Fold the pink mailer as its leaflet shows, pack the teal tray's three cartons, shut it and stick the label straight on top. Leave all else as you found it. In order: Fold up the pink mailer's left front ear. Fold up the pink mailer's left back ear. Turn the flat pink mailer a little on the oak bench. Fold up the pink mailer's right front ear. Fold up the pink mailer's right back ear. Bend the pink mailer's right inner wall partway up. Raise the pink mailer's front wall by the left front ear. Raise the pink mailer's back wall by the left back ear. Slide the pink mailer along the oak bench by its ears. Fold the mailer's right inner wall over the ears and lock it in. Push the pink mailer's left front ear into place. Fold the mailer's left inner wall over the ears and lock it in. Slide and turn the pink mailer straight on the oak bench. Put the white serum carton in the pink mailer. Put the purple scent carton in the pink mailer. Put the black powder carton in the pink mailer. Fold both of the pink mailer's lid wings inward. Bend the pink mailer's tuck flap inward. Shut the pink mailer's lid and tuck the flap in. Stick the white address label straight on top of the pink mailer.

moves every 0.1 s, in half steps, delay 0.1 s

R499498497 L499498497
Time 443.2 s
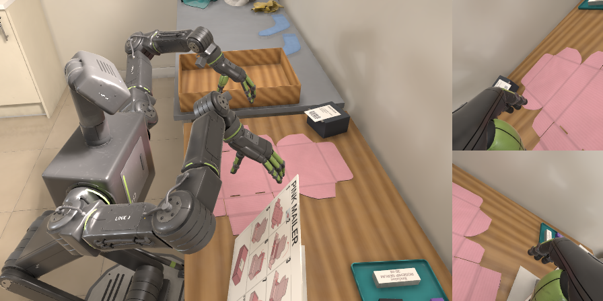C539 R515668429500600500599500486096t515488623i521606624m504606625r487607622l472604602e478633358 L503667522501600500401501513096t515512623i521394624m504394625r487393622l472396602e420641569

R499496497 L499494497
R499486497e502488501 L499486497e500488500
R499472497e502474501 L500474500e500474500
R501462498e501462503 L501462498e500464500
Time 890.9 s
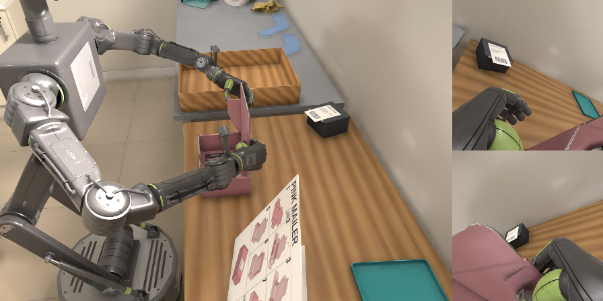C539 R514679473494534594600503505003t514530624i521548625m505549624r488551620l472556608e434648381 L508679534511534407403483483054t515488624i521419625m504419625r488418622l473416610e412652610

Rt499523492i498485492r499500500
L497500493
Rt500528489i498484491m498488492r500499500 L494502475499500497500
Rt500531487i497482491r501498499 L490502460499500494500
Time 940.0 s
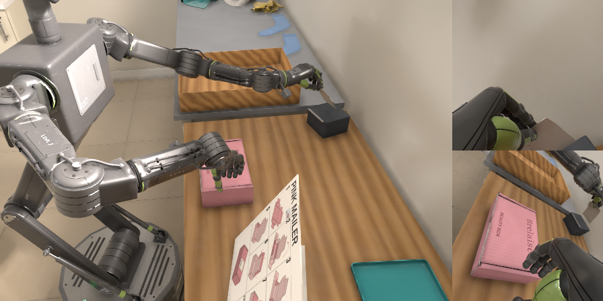C539 R493686440501600500528500596044t515518624i521577626m504576625r487577622l473579609e428625374 L578671544566570526435571473000t515457625i522447626m504446626r488453621l473450609e462655563

hold
hold
L497496501
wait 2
R513504506500488500500 L472498480500502500500
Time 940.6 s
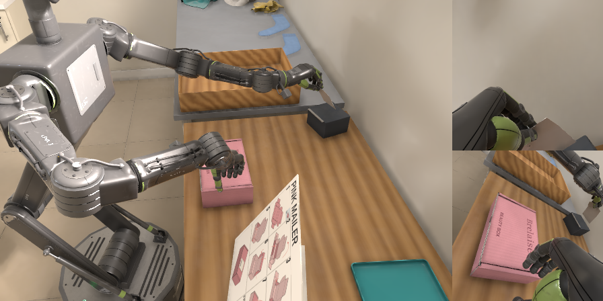C539 R493686440501600500528500596044t515518624i521577626m504576625r487577622l473579609e428625374 L578671544566570526435571473000t515457625i522447626m504447626r488453621l473450609e462655563

R530510512502476501500 L444498458502504501500
R537512516502472501500 L428500445502506501500e480522520
R538510515503472499500 L422498439500508500500e481520519
R535508512503472499500 L418498434500510500500
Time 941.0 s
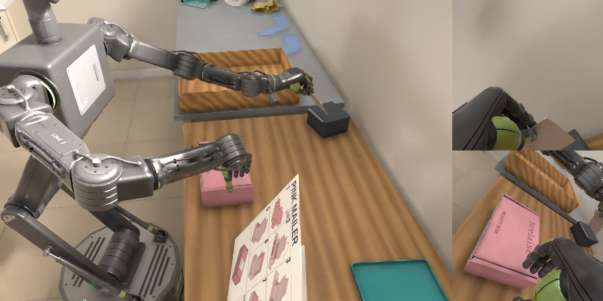C539 R500688443500600501512499599044t515518624i521577626m504576625r487577622l473579609e434628381 L566671534567570524434571476000t515457625i522447626m504447626r488453621l473450609e459659566

R530508512503476499500 L417498433502510501500
R516506508500486500500 L418500432502508501500
L416500431502508501500
L416498431502508501500e491518487
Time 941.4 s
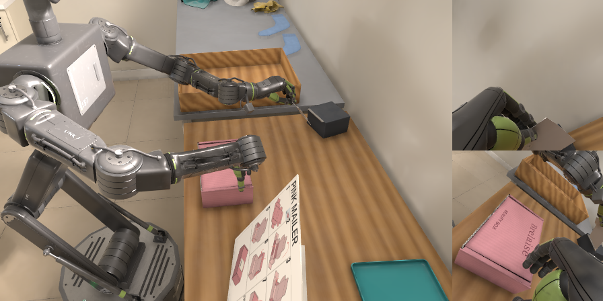C539 R505690445499600503497497600044t515518624i521577626m504576625r487577622l473579609e442632391 L549671519568570520432571481000t515457625i522447626m504447626r488453621l473450609e454664568

L416498431500508500500e493516484
L418498432500510500500
L418500432502510501500
L419498433502508501500
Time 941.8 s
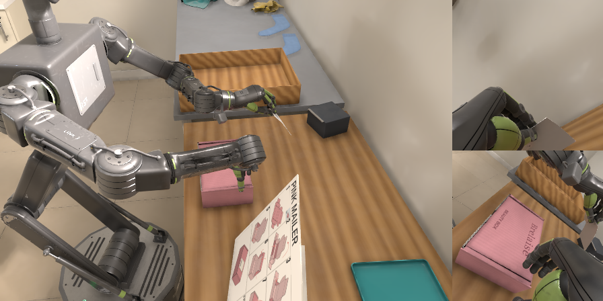C539 R505690444499600502497498600044t515518624i521577626m504576625r487577622l473579609e442631392 L531671504570570516431571486000t515457625i522447626m504447626r488453621l473450609e452669565

L419498433500508500500e494520461
L418498434500508500500e495518459
L418498434502510501500t500487495i499509496m500507496e494518454
L420498435502510501500e491520450
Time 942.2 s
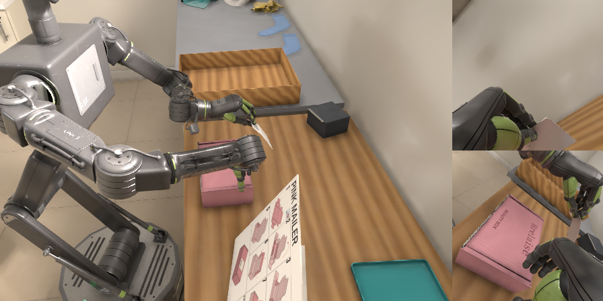C539 R505690444499600502497498600044t515518624i521577626m504576625r487577622l473579609e442631392 L513671489570570512430571491000t515457625i522447626m504447626r488453621l473450609e450673557

L423498438500508500500
L430498442500508500500e474530444
L444498453500506500500e470528453
L467498474
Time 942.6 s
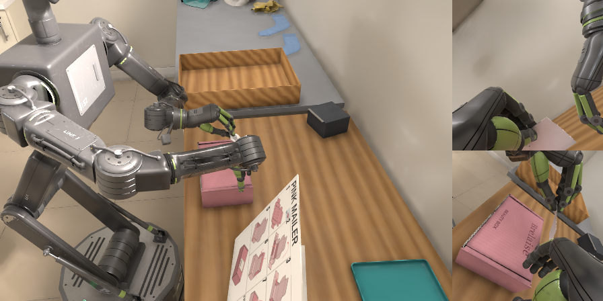C539 R505690444499600502497498600044t515518624i521577626m504576625r487577622l473579609e442631392 L497671476571570507430571496000t515457625i522447626m504447625r488453621l473450609e447679545

hold
hold
hold
hold
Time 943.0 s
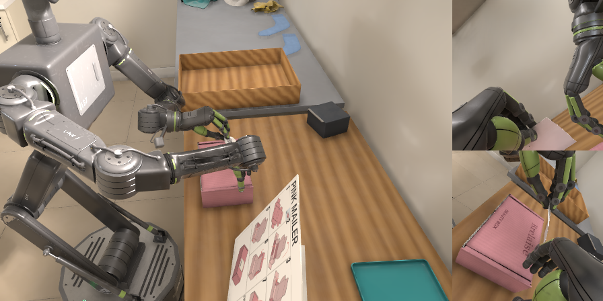C539 R505690444499600502497498600044t515518624i521577626m504576625r487577622l473579609e442631392 L495671474571570507430571496000t515457625i522447626m504447625r488453621l473450609e444681542

hold
R498496503
hold
hold
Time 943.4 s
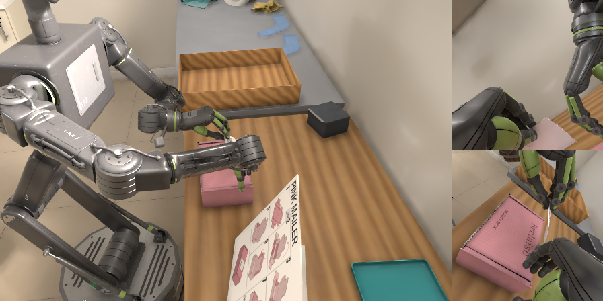C539 R505690445499600502498498600044t515518624i521577626m504576625r487577622l473579609e442631392 L495671474571570507430571496000t515457625i522447626m504447625r488453621l473450609e444681542

hold
R497500512 L496518502
R496502521 L494536501
R497502517 L490542501
L483540501
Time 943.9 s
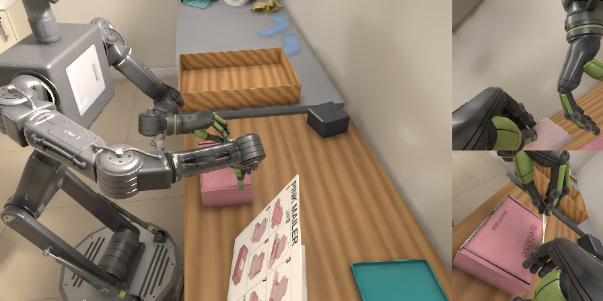C539 R505691447500600502497498600044t515518624i521577626m504576625r487577622l473579609e442632393 L494675474571570507430571496000t515457625i522447626m504447625r488453621l473450609e443682543

L474538500
L468534499
L469534497e486510500
L472536496
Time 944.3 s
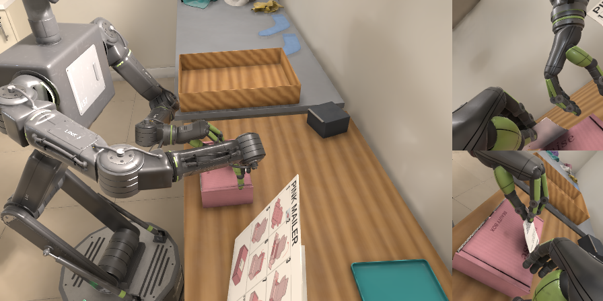C539 R505691447499600502497498600044t515518624i521577626m504576625r487577622l473579609e442632393 L490684473571570507430571496000t515457625i522447626m504447625r488453621l473450609e438686544

L474538500
L475536498
L479532499
L484526499
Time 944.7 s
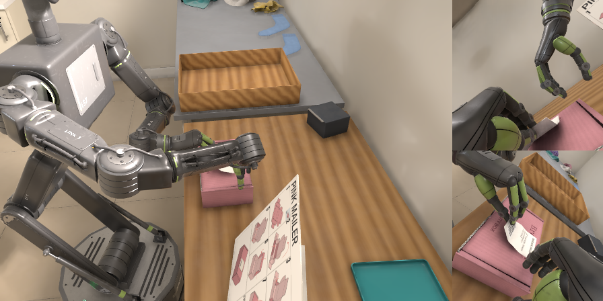C539 R505691447499600502497498600044t515518624i521577626m504576625r487577622l473579609e442632393 L484692473571570507430571496000t515457625i522447626m504447625r488453621l473450609e434688545

L490514501
hold
hold
hold
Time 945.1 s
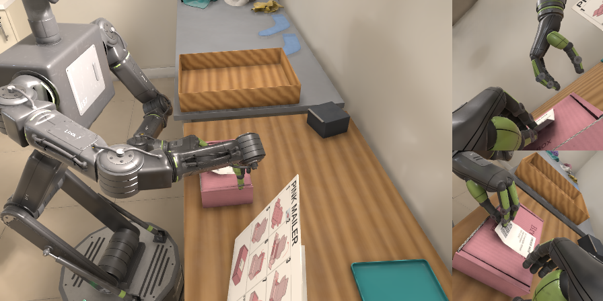C539 R505691447499600502497498600044t515518624i521577626m504576625r487577622l473579609e442632393 L482696472571570507430571496000t515458625i522447626m504447625r488452621l473450609e432689545

hold
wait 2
L501500503
hold
hold
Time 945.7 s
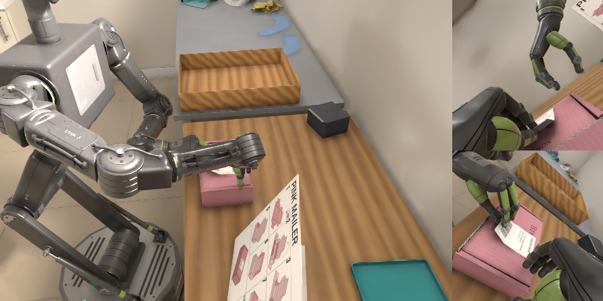C539 R505691447499600502497498600044t515518624i521577626m504576625r487577622l473579609e442632393 L482696472571570507430571496000t515458625i521447626m504448625r488451621l473450609e432689545

R494500529
R486504560e508500517
R482506578e512496522 L498498503
R482506585
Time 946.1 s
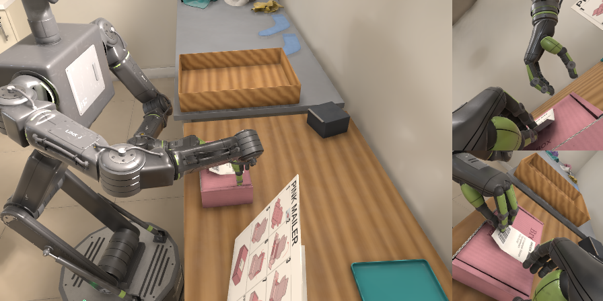C539 R504691453499600502498497600044t515518624i521577626m504576625r487577622l473579609e443632395 L482696472571570507430571496000t515458625i521447626m504448625r488451621l473450609e432689545

R481508587
R482510581
R485520554501500498500
R491530525
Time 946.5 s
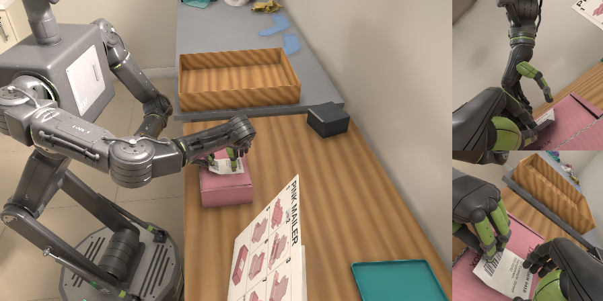C539 R500694472499600502497498600044t515518624i521577626m504576625r487577622l473579609e447633402 L482696473571570507430571496000t515458625i521447626m504448625r488451621l473450609e432689545

R496532507 Li499508497r500503499
R497528501
R496520500
hold
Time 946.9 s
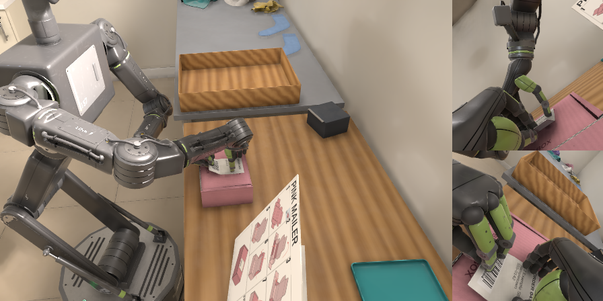C539 R500699475500600503498497600044t516517624i521577626m504576625r487577622l473579609e447636404 L482696473571570507430571496000t515458625i521447626m504448625r488452621l473450609e432689545

hold
hold
Lt500493498i499504499m500503499r500502499
Lt501500500i500500501m500501500r500501500
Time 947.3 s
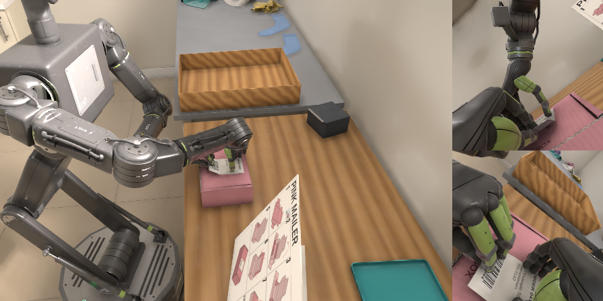C539 R500699475500600502498498600044t515517624i521577626m504576625r487577622l473579609e447636404 L482696473571570507430571496000t515458625i521447626m504448625r487452621l473450609e432689545

Lt500502500i500498500m500498500r500498500l500498500
Lt500504500i501493501m500495500r500495500l500495500
Rt499501501 Lt500510499i500491499m500489500r500485500l500485501
Ri500499499 Lt500511499i500489499m500492500r500487500l499487500
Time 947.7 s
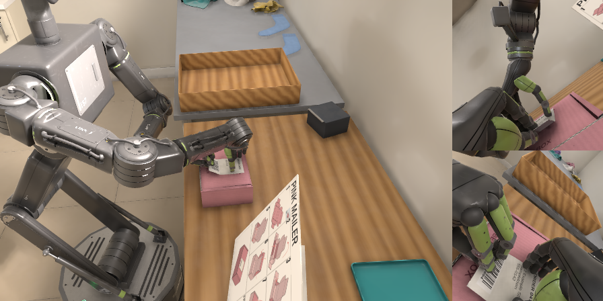C539 R500699475500600502498498600044t515517624i521577626m504576625r487577622l473579609e447636404 L482696473571570507430571496000t515461625i521447626m503446625r487450621l473448609e432689545

Lt500509498i500494498l500492499
Lt499507499i500498499l500497499
Ri500501501
hold
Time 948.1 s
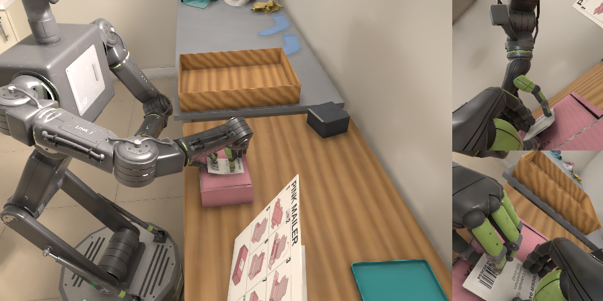C539 R500699475500600501498499600044t516517625i521575625m504576625r487577622l473579609e447636404 L483696473571570507430571496017t516470623i521437625m503438625r487437621l473436609e432689545

Rt498502500 L494494498t498502500
L491490499
L493490500t499498501
L497490501t500497501
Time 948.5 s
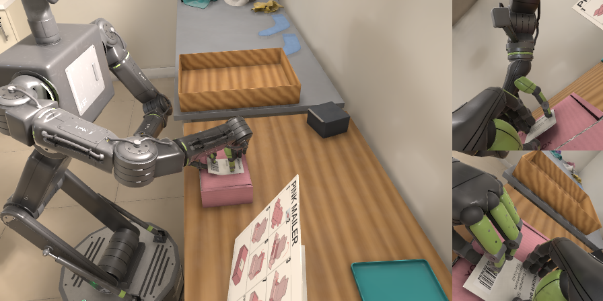C539 R500699475501600501498499600044t515517624i521577626m504576625r487577622l473579609e447636404 L482695473571570507430571496020t514473623i521438625m503438625r487437621l473435609e432689545

L500492500t501496500
Ri500499499 Lt501498500
L488498500
L468496499e474512493
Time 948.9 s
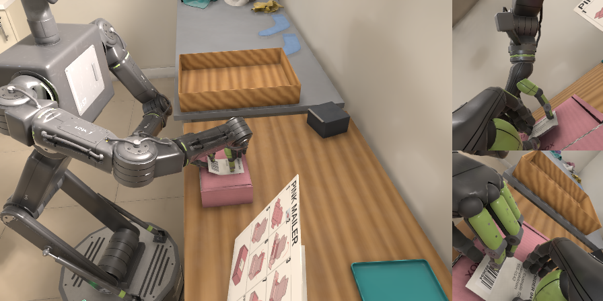C539 R500699475500600501498499600044t515517624i521576626m504576625r487577622l473579609e447636404 L481694473571570507430571496017t515469624i521438625m503438625r487437621l473435609e432689545

L456490510e450520504
L458482537e444520529
L470478566499500502500e448514557
L488472590498502503500e461504581
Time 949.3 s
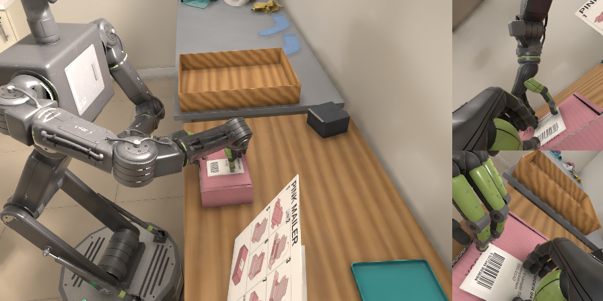C539 R500699475500600501498499600043t515517624i521576625m504576625r487577622l473579609e447636404 L473692476571570507430571496017t515469624i521438625m503438625r487437621l473435609e423693547

L512472597498506506500e487484600
L534474597499512513500e512462616
Rt499502501 L550476593498518518500e524440624
L555478589497520517500e525422629
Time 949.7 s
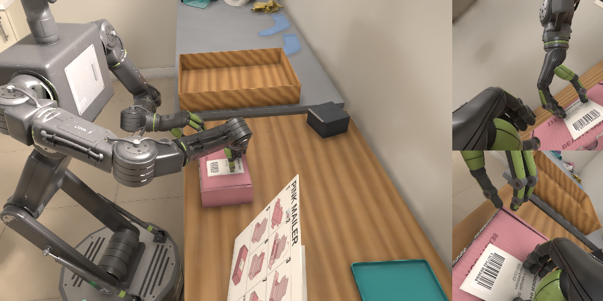C539 R500699475501600501498499600044t515517624i521576625m504576625r487577622l473579609e447636404 L475686496566575503425567499017t515469624i521438625m503438625r487437621l473435609e420689568

L556478587495520518500e521402629
L556478587496520521500e511382625
L556478587496520521500e499364618
L555478585497520519500e488356601
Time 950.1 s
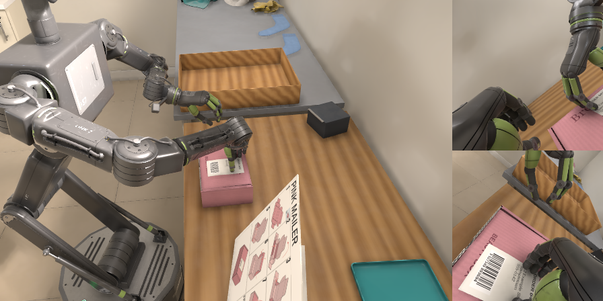C539 R500699475500600501498499600044t515517625i521576625m504576625r487577622l473579609e447636404 L487682515555583491417555510017t515469624i521438625m503438625r487437621l473435609e424668596

Rt498503500 L551480577497518517500
Rt499504499 L542484564498514515500
L527488540498510511500
L511492516
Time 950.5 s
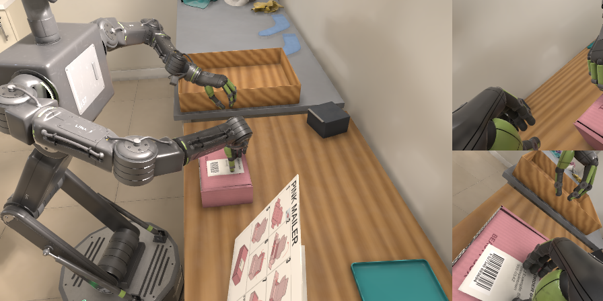C539 R500699475500600501498499600044t515516625i521576625m504576625r487577622l473579609e447636404 L498678532541589483413544521017t515469624i521438625m503438625r487437621l473435609e421641613

hold
hold
hold
Rt498505500
L499502497
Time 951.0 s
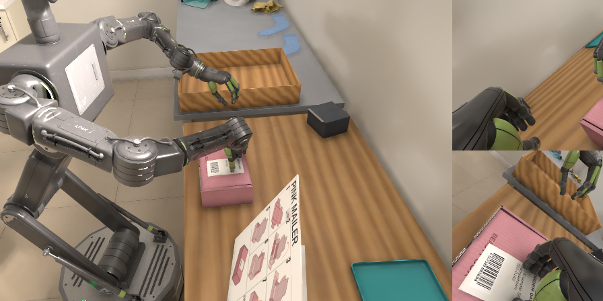C539 R500699475501600501498499600044t515516624i521576625m504577625r487577622l473579609e447636404 L499677534539590481412543522017t515469624i521438625m503438625r487437621l473435609e420637614

L500502496
hold
hold
hold
R492498495
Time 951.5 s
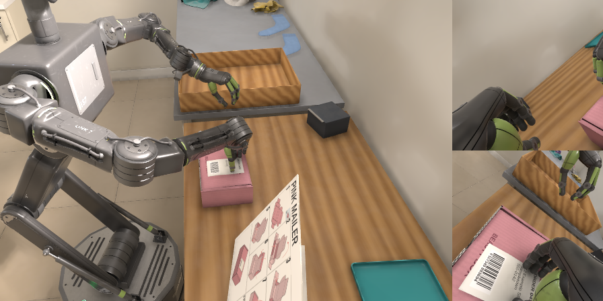C539 R500699475500600501498499600044t515516624i521576625m504577625r487577622l473579609e447636404 L499678534539590481412543522017t515469624i521438625m503438625r487437621l473435609e420638614

R483482494t498506500e496486481
R465484495t500503500
R448500493t501498500
R459516493t502496500 L495496497500500500500
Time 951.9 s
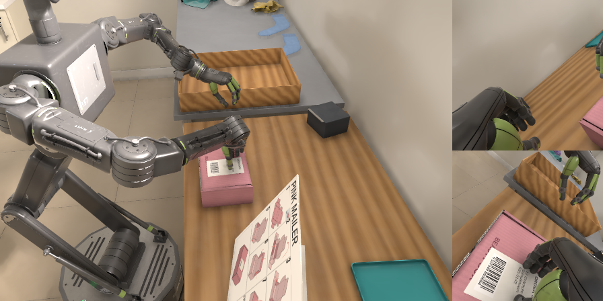C539 R496697475500600502497498600039t513522624i521576625m504576625r487577622l473579609e446634400 L500678534539590481412543522017t515469624i521438625m503438625r487437621l473435609e420638614

R483518497
R492496497
R485480498t501498500
R467484496 L498498499
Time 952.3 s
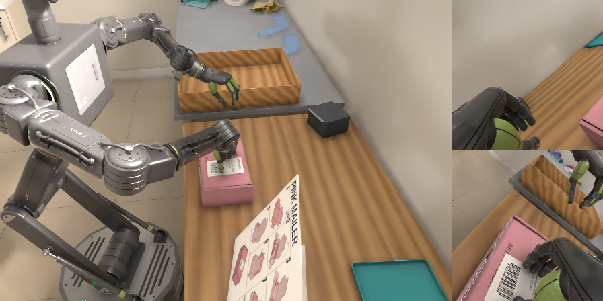C539 R491699474500600502497498600043t515518624i521576625m504576625r487577622l473579609e444635397 L499678533539590481412543522017t515469624i521438625m503438625r487437621l473435609e420638614

R452502493e485492472
R464518494
R488518497
R500498500
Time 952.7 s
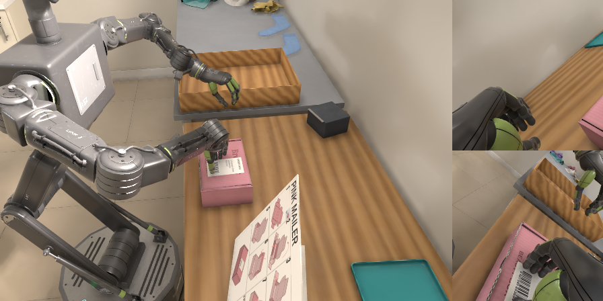C539 R483699473500600503498497600044t515517624i521576625m504576625r487577622l473579609e442633392 L499678533539590481412543522017t515469624i521438625m503438625r487437621l473435609e420638614

R507478500
R534476502
R559488504t500501500
R570494506
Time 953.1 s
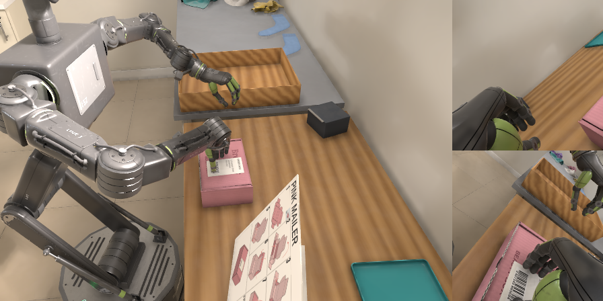C539 R487696474500600502497498600044t515517624i521576625m504576625r487577622l473579609e443633394 L499678534539590481412543522017t515469624i521438625m503438625r487437621l473435609e420638614

R568498508e528506560
R555506506e524506555
R538514503e516510543
R519520500
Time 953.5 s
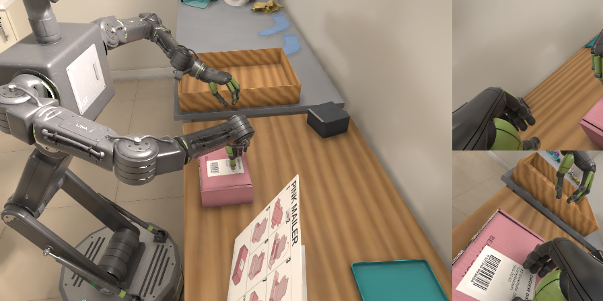C539 R502697475499600503497497600043t515517624i521576625m504576625r487577622l473579609e448635405 L499678534539590481412543522017t515469624i521438625m503438625r487437621l473435609e420638614

R506518499
R498518496
hold
Rt498500501
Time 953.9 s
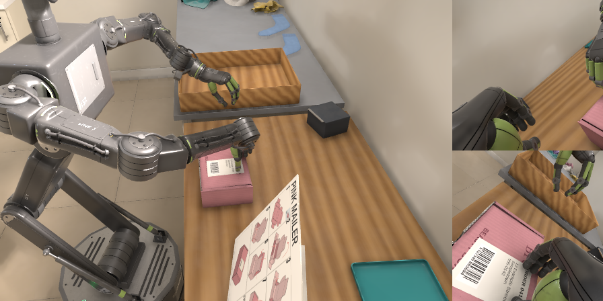C539 R504699476500600502498498600044t517517624i521576625m504576625r487577622l473579609e449636409 L499678533539590481412543522017t515469624i521438625m503438625r487437621l473435609e420638614

Rt497500501
R498512496 Lt500506500i500493500m501493500r500493500l500493500
R496490495 Lt500518500i500481500m501481500r500482500l500485501
R496464491502502501500t496500500 Lt500518500i500482500m500484500r500483500l500485500
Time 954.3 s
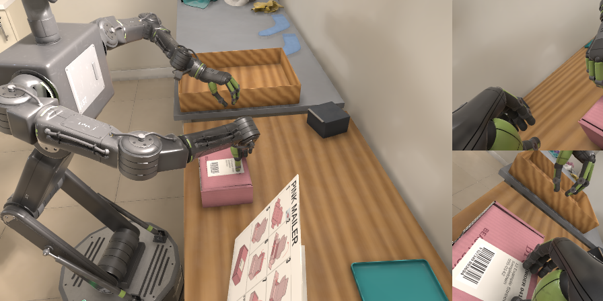C539 R504699476500600502498498600044t517517624i521576625m504576625r487577622l473579609e449636409 L499678534539590481412543522019t515470624i521436625m504436625r487435621l473433609e420638614

R491440469503512502500t499500500 Lm500488500r500488500l500490500
R482436442502522504500t501500500e476460428 Ll500494499
R476446419500530507500e463460415 Ll500496500
R474460410501534510500e457470418
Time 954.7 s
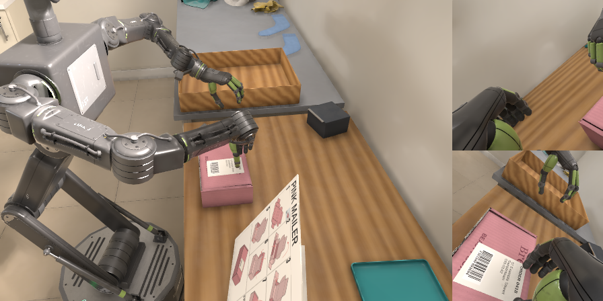C539 R503689469499600502506498600044t514517625i521576625m504576625r487577622l473579609e446630399 L500678534539590481412543522054t515488624i521418625m504418625r487418621l473417609e420638614

R476466407502534508500e450476421
R478466408502534508500e446476428
R476466407501536510500e444476434
R478466408501534510500e443476440
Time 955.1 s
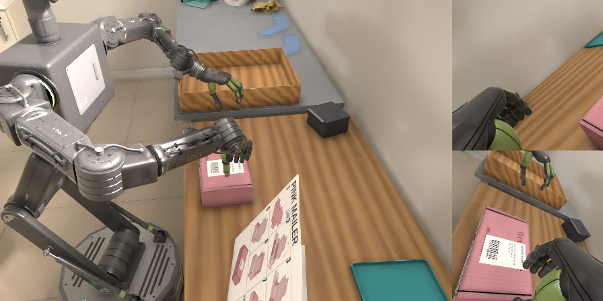C539 R498681449493600505532498595044t515517625i521576625m504576625r487577622l473579609e435624381 L499678533539590481412543522056t515489624i521418625m504418625r487417621l473415609e420637614

R479474421500530507500e450480452
R483476440500522504500
R490486468500512504500
hold
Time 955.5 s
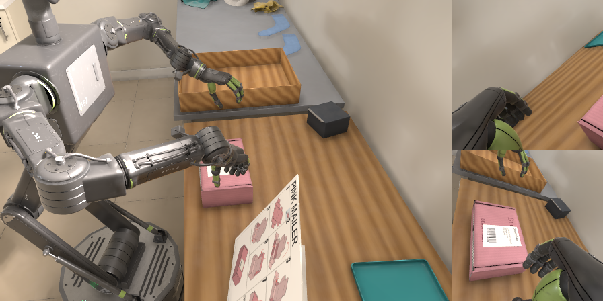C539 R493675432489599507552500585044t515517625i521576625m504576625r487577622l473579609e424619370 L499678533539590481412543522056t515489624i521418625m504418625r487417621l473415609e420638614

hold
hold
hold
hold
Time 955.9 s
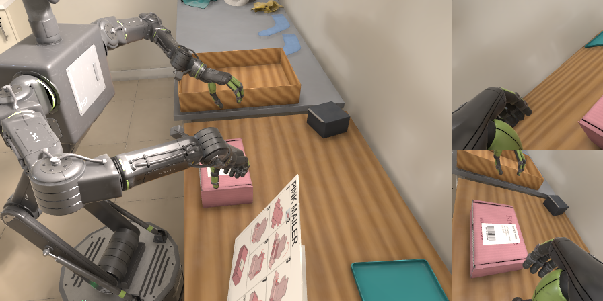C539 R493675431488599507554500584044t515517625i521576625m504576625r487577622l473579609e423619370 L499678533539590481412543522056t515489624i521418625m504418625r487417621l473415609e420638614

R497498498 L496496500
L496496500
hold
R498498499 L497498501
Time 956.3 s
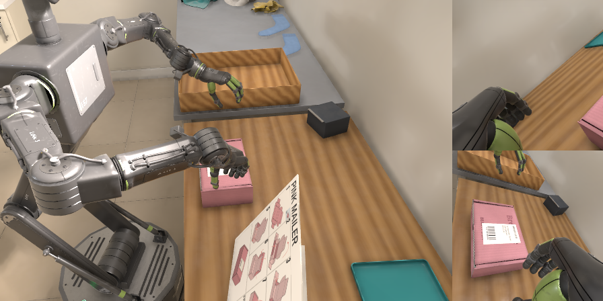C539 R493674431488599507554500584044t515517625i521576625m504576625r487577622l473579609e423619370 L499678533539590481412543522056t515489624i521418625m504418625r487417621l473415609e420638614

hold
hold
hold
hold
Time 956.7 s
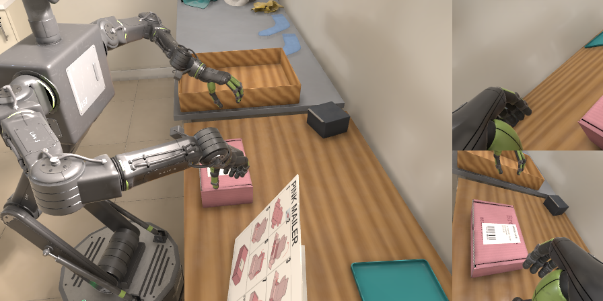C539 R493674431488599507554500584044t515517625i521576625m504576625r487577622l473579609e423619370 L499678533539590481412543522056t515489624i521418625m504418625r487417621l473415609e420638615

hold
hold
hold
hold
